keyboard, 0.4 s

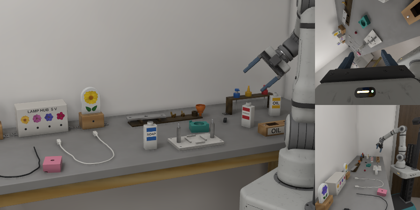R 356 391 1724, -75 66 -8, 63 68 -38, 83. Base. Camera 613, 0 27 96, 100 1 0

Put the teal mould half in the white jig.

> a21 f11 w11 i10 q13 l4
